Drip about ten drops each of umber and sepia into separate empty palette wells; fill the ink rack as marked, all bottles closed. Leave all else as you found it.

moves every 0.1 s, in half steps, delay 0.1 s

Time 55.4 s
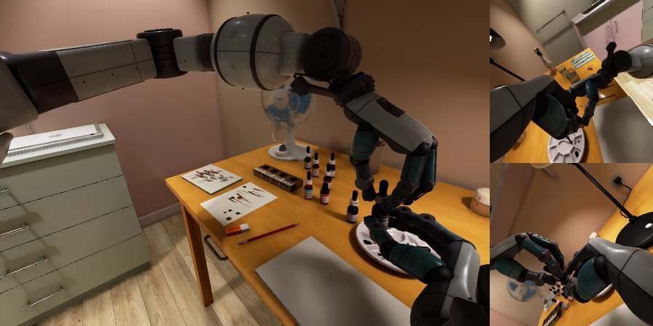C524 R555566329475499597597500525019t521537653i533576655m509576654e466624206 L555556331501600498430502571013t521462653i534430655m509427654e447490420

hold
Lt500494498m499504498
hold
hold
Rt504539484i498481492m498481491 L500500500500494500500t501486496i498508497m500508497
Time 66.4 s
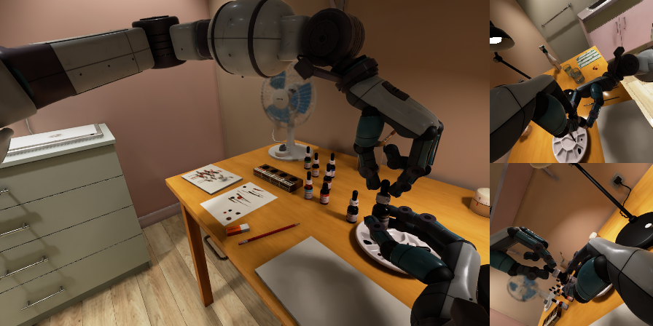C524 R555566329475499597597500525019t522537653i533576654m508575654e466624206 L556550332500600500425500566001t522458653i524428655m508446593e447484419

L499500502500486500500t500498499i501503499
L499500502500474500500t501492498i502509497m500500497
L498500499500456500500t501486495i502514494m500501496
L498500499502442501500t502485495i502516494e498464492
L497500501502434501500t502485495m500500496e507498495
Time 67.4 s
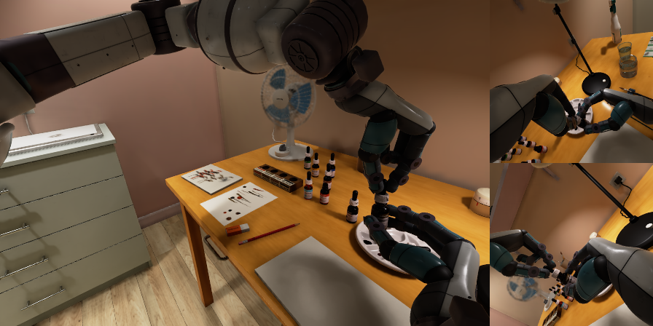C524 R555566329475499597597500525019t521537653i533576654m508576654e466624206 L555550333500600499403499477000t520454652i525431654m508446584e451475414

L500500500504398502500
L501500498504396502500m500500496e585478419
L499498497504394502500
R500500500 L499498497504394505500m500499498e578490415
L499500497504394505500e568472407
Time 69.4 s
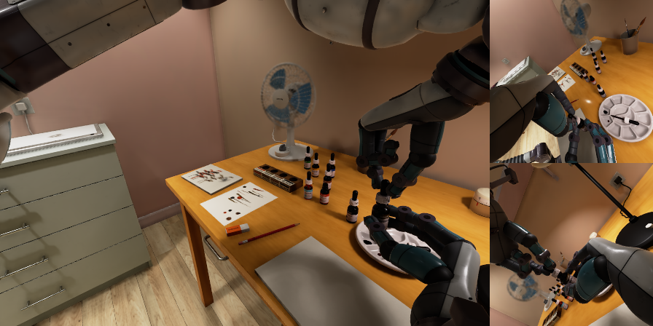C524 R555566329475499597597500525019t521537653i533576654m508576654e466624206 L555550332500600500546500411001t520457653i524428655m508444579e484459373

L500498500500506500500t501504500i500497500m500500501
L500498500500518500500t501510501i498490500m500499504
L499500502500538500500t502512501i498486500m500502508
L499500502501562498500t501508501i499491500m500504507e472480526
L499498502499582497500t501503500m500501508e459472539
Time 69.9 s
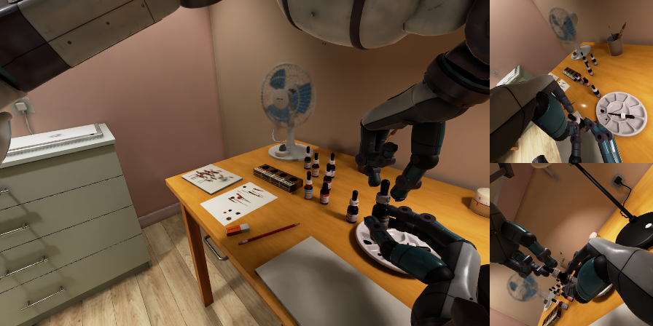C524 R555566329475499597597500525019t521537653i533576654m508576654e466624206 L556550332499600500526500404015t521467653i523417654m509445585e482458374

L499498502498596499500i500501500m500500506e451502569
L498500504498602499500t500499500m500498504e445538598
L499504506499602497500m500500503e437554609
L500500504497602496500m500500502
Rt502530489 L500500500496604498500e421534591
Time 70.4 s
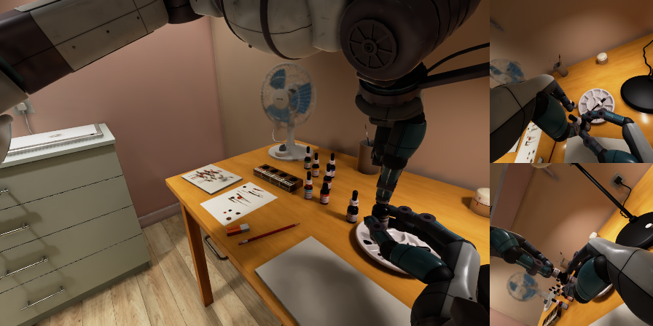C524 R555566329475499597597500525019t521537653i533576654m508576654e466624206 L556550333499600501441500419016t522468653i523416654m509446592e469461393

L498498499496602498500
L497500501497598496500e425536571
L499502502496592498500
L502500501496582498500e448530545
L502500501496574498500
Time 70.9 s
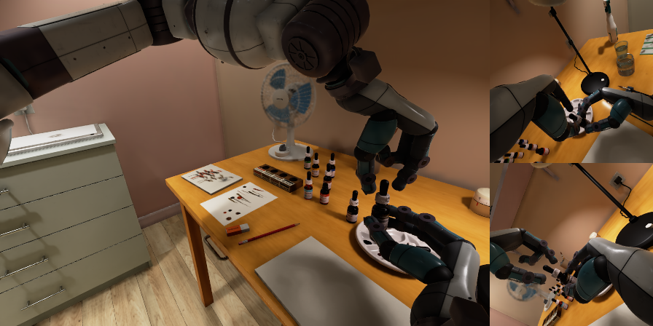C524 R555566329475499597597500525019t521537653i533576654m508576654e466624206 L555550332499600502400499496016t522468653i523416654m509446593e451470412

L503500499496570500500
L501500498496568500500e487540520
L502500501496566500500
L502500501496564500500e507582517
L502502501497566501500e519598510
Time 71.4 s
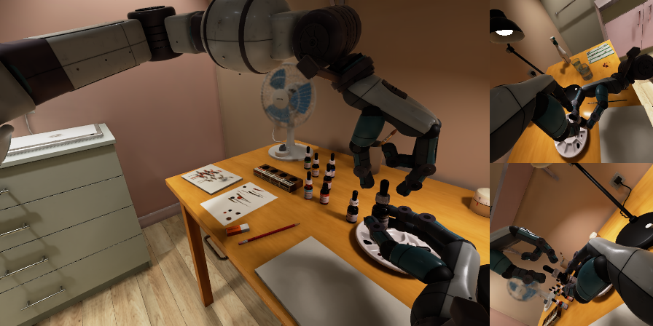C524 R555566329475499597597500525019t521537653i533576654m508576654e466624206 L555549332500600501418500557016t522468653i523416654m509446593e446479419

L502502501497568501500
L503500499497570501500
L501500498499576502500e546556477
L499500497499574502500
L501500498499558502500
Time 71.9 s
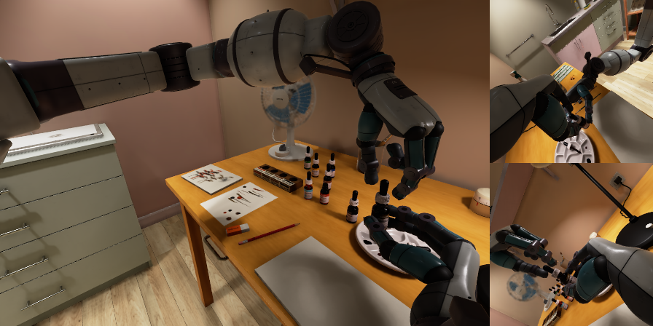C524 R555566329475500597597500525019t521537653i533576654m508576654e466624206 L555550332501600500463500593016t522468653i523416654m509446593e453500418

L501500498499536502500e536510476
L501500498501516503500
hold
hold
hold
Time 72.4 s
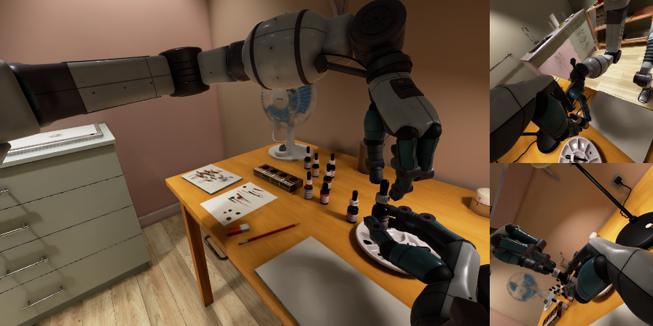C524 R555566329475499597597500525019t521537653i533576654m508576654e466624206 L556550332500600500492500600016t522468653i523416654m509446593e460503413

L496502498500496500500t500498500i500501500
L495504497500492500500t500495500i500503500
hold
Lt499496500i500504500
Lt500496500i501504500
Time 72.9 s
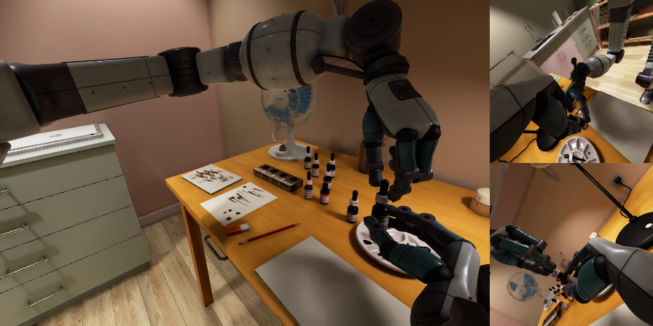C524 R555566329475499597597500525019t521537653i533576654m508576654e466624206 L555550331500600500488500599010t522463653i523419654m509446593e459503414

Lt500496500
Lt500496500i500504500
Lt500496500
Lt500496500i500503500
L500500500500498500500t500496500i501504500
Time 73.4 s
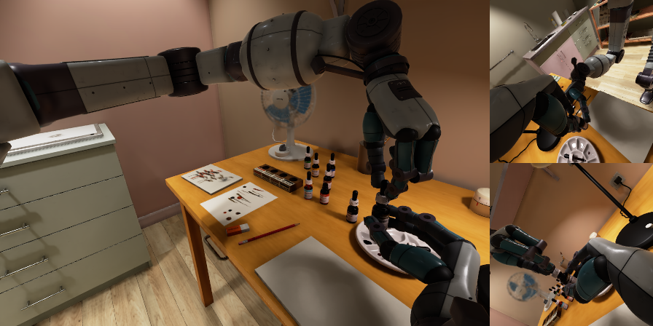C524 R555566329475499597597500525019t521537653i533576654m508576654e466624206 L555550331500600500488500599003t522458653i524424655m509446593e459503414

L500500500500488500500t500501500
L500500500500472500500i501504501
L497500501500450500500t500497499i500501500e459474526
L497500501500432500500t501489497i501507497m500500497
L497496501500428500500t502483495i502512495m500501496e450444525
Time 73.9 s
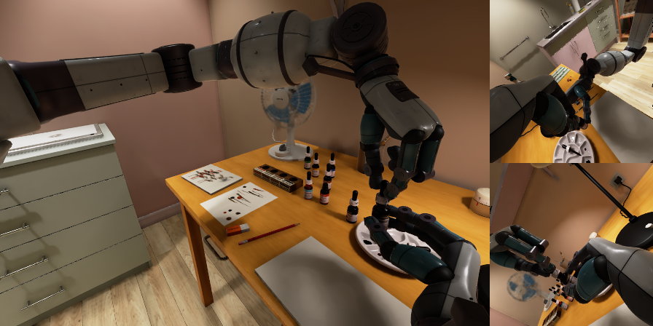C524 R555566329475499597597500525019t520537653i533576654m508576655e466624206 L555550332499600501462499592000t521457653i524427655m509446593e455500417

L498498499500428500500t502484495i502515494
L500496500499430497500m500500496
L500496500499432497500m500500496
L500496500501434498500t505487496i502512496m500500496
L500496500501434498500m500500496e501460489
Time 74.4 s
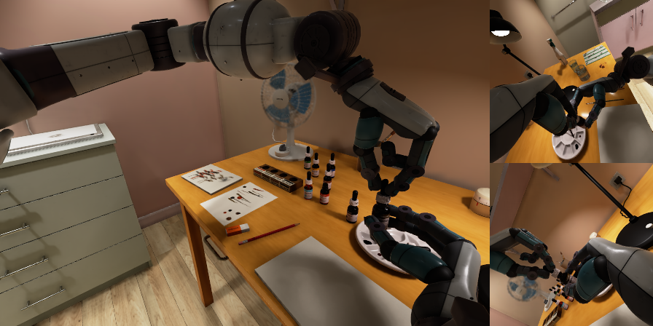C524 R555566329475499597597500525019t521537653i533576654m508576655e466624206 L555550332499600500414499550000t519453652i525430654m509446586e446485420

L500496500500430500500
L501498503500428500500m500500496
L502496501502422501500
L500496500502414501500t505486496m500500497e552462453
L500496500504408500500
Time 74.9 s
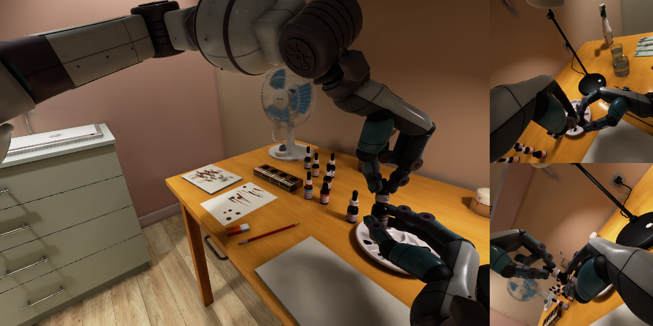C524 R555566329475499597597500525019t521537653i533576655m508576654e466624206 L555550332499600499401499485000t520453652i525430654m509446581e450477416

L500496500504404502500m500499498e574462431
Rt504533488i498483494m500484493 L500496500504404502500
L501494498504412502500e574480426
L499496497503428504500
L498498499503448504500
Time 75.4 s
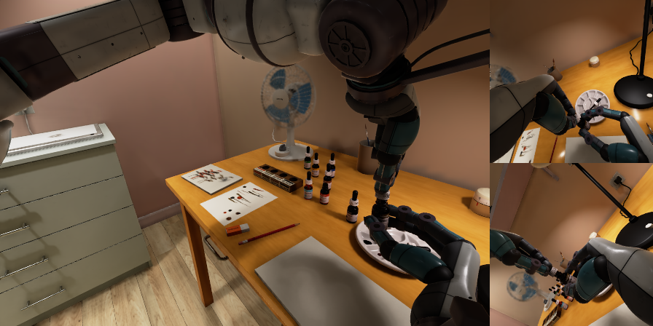C524 R555566329475499597597500525019t522537653i534576655m510576654e466624206 L555548332501600499445499417000t520452652i525430654m509445579e467470400

L497500501503470504500
L499500502504488502500t505489496i501510496m500499499
Lt504494498i500505498
Lt504496499i500503499
Lt503496499
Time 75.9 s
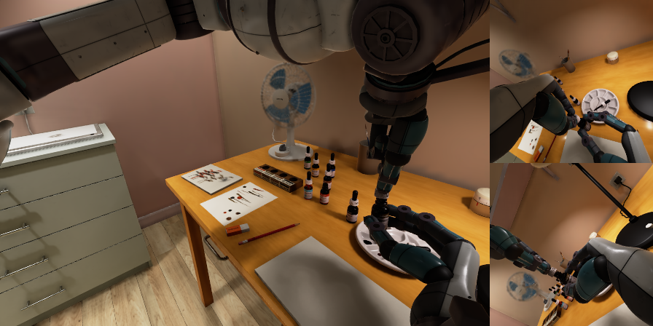C524 R555566329475500597597500525019t522537653i534576654m510576654e466624206 L555548332500600500462500408000t522453652i524428654m509444578e472470394

L500500500i501506498
Li501507498
Lt501497499i501504499
Li500503499m500500501
Lt500498500i500502500m500501503
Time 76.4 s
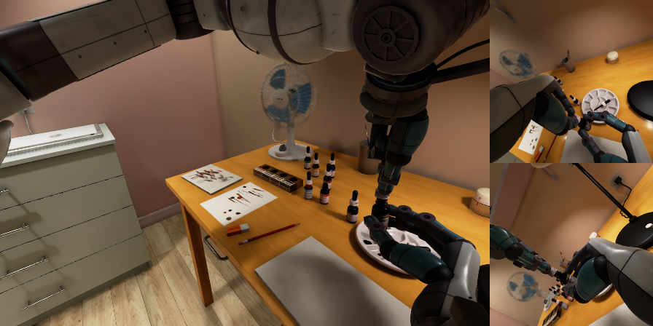C524 R555566329475500597597500525019t522537653i534576654m510576654e466624206 L555548332500600500461500408000t523454653i524427655m509444578e472469394

Lt500498500m500501504
Li500502499m500501505
hold
L500498500t500498499m500500503
hold
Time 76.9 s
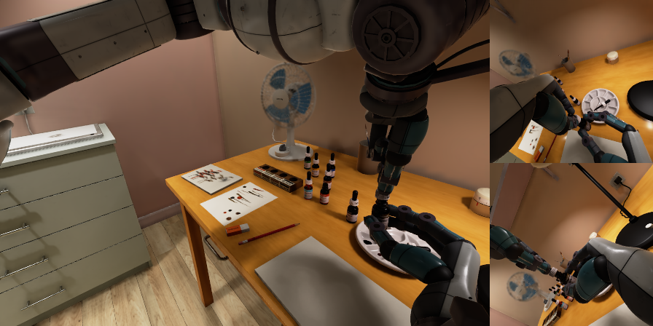C524 R555566329475499597597500525019t522537653i534576654m510576654e466624206 L555548332500600500461500408000t523455653i524426655m509446584e472469394

Lt500499500i500502500m500500502
Li500501500m500500502
Lm500500502
Lt499499499i500502499m500500502
L500494500
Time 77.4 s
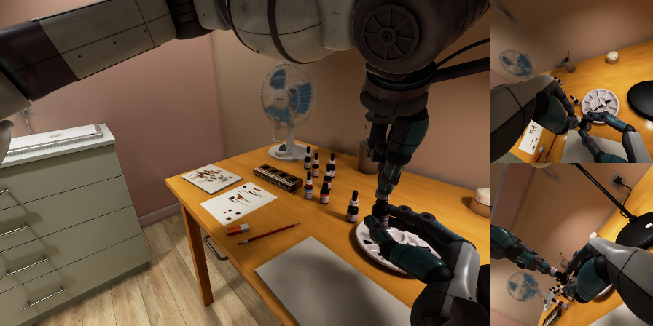C524 R555566329475499597597500525019t522537653i534576654m510576654e466624206 L555548332500600500461500408000t522455653i524425655m509446587e472469394

L500486500e497488496
L500472500i500501500m500500501e493478496
L498456499
L498444499
L500444500
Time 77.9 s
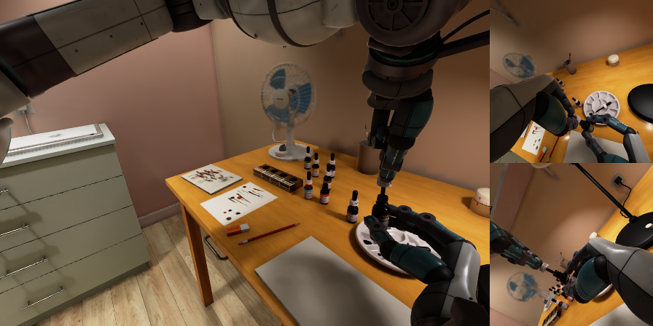C524 R555566329475499597597500525019t522537653i534576654m510576655e466624206 L555541332500600500461500408000t521456653i524426655m509446588e471466394

L504450502
L508458507e491478495
L520474518e495486497
L537494532e500500500
L551520544e507518504
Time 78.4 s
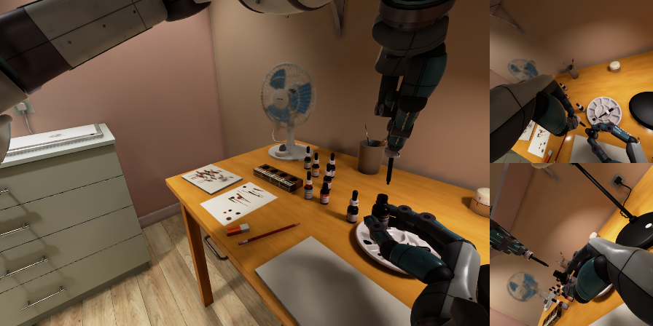C524 R555566329475499597597500525019t522537653i534576654m510576655e466624206 L558530335500600500461500408000t521456653i524426655m509446588e469460393

L560548553e511536508
L564568558498502499500e516546509
L567584561500504500500e520558509
L566592558501504498500e521562507
L566598558499504497500e520562504
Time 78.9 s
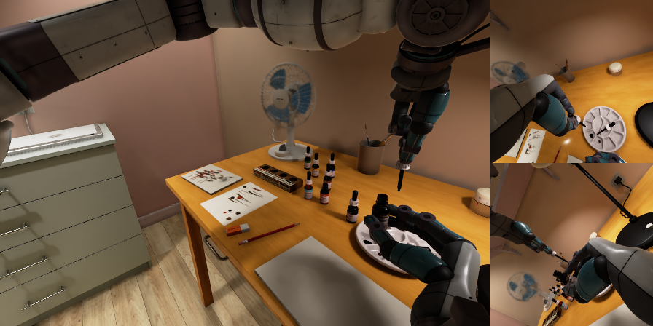C524 R555566329475499597597500525019t522537653i534576654m510576655e466624206 L573543348499600500460499408000t521456653i524426655m509446588e472470395

L563596557499504497500e520560502
L557590551e519558499
L544580537502502496500e518550496
L527568521e514542496
L512550511e507530499
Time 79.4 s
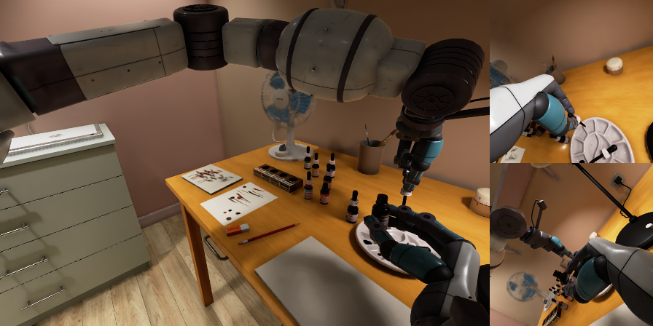C524 R555566329475500597597500525019t521537653i534576654m510576655e466624206 L588567361499600500458499409000t521456653i524426655m509446588e479485394

L503534504t499499500e504520500
L499518502
L500506500
hold
hold
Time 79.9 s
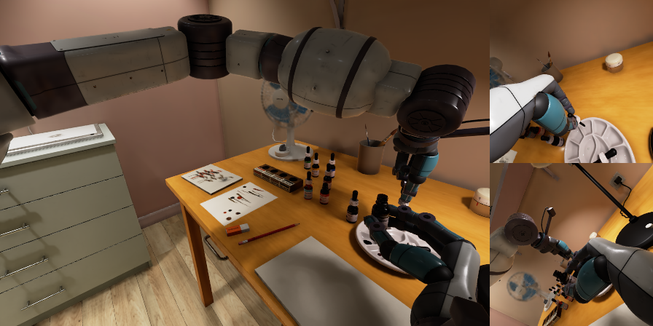C524 R555566329475499597597500525019t522537653i534576654m510576655e466624206 L589575363500600500457500410000t521456653i524426655m509446588e480490394

hold
Lt501498499i501503499
Lm500500499
hold
Lm500500498
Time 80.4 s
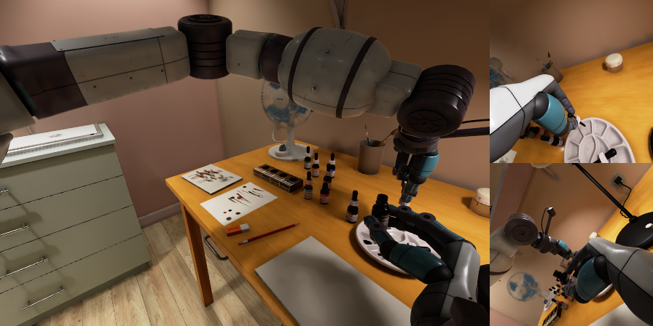C524 R555566329475499597597500525019t522537653i534576654m510576655e466624206 L589575363500600500457500410000t521456653i524427655m509446588e480490394

hold
hold
hold
hold
hold
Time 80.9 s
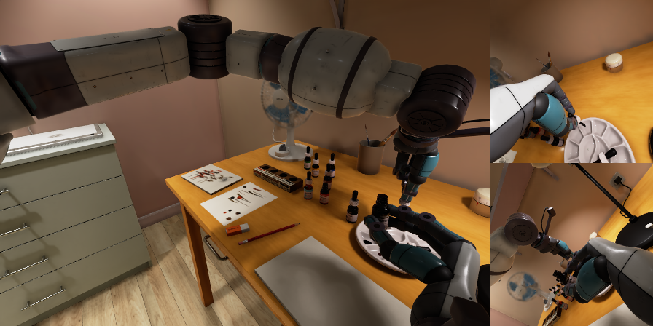C524 R555566329475499597597500525019t522537653i534576654m510576655e466624206 L589575363500600500457500410000t521456653i525427654m509446586e480490394

hold
Lt500495500i500505499m500500499
Lt500495499m500500497
Lm500500496
Lt501495499i501505499
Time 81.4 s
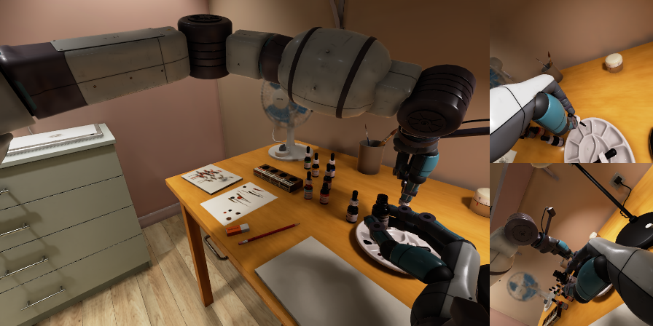C524 R555566329475499597597500525019t522537653i534576654m510576655e466624206 L589575363500600500457500410000t521455653i524427655m509446585e480490394

Lm500499497
hold
Lt501494498i501505498
hold
hold
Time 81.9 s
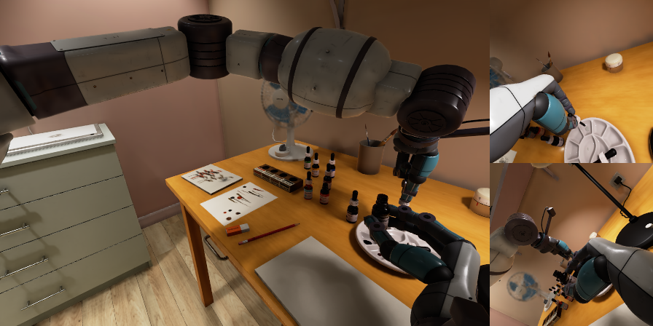C524 R555566329475499597597500525019t522537653i534576654m510576655e466624206 L589575363500600500457500410000t521454653i525428655m509445581e480490394

hold
hold
Lt501493498i501508498m500500499
Lm500500498
hold
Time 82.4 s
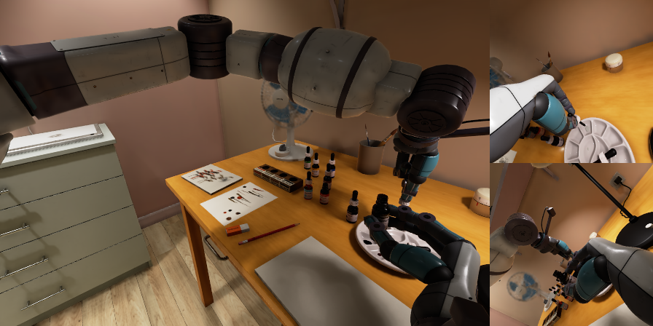C524 R555566329475499597597500525019t522537653i534576654m510576655e466624206 L589575363500600500457500410000t521454653i525427654m509445581e480490394

hold
hold
hold
hold
hold
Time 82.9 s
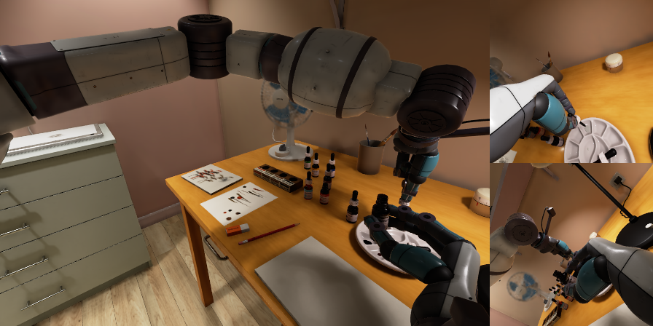C524 R555566329475499597597500525019t522537653i534576654m510576655e466624206 L589575363500600500457500410000t521454653i525428655m509445579e480490394

hold
hold
hold
Lt502491497i501509497
Lt502490497
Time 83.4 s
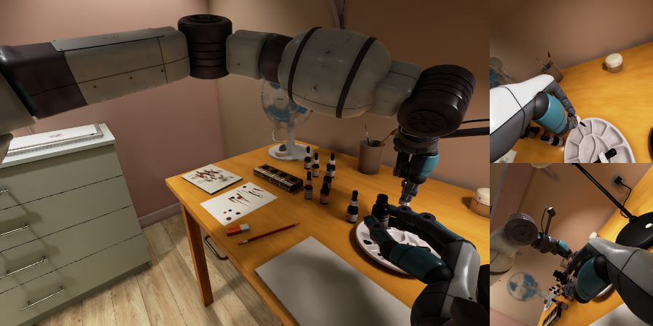C524 R555566329475499597597500525019t522537653i534576654m510576655e466624206 L589575363500600500457500410000t521454653i525428655m509445579e480490394

hold
hold
hold
hold
hold
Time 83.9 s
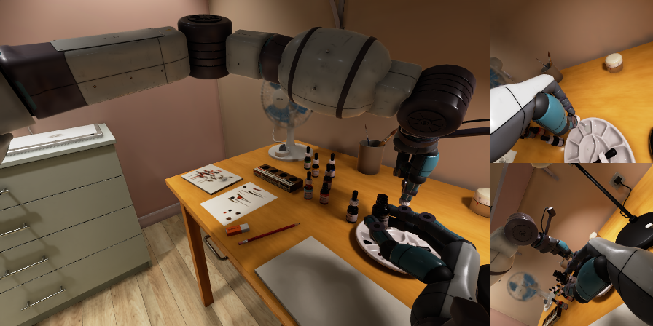C524 R555566329475499597597500525019t522537653i534576654m510576655e466624206 L589575363500600500457500410000t521454652i524428654m509445579e480490394

hold
hold
hold
hold
hold
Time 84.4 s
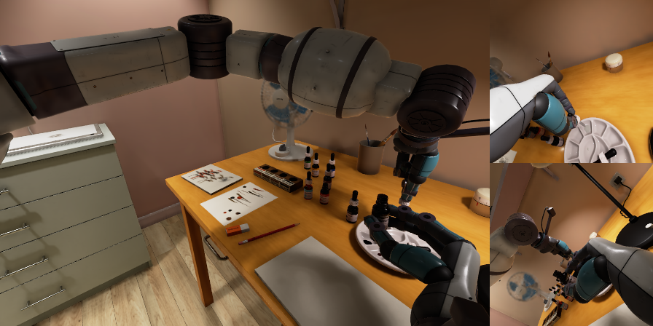C524 R555566329475499597597500525019t522537653i534576654m510576655e466624206 L589575363500600500457500410000t521454652i524428654m509445579e480490394

hold
hold
hold
hold
hold
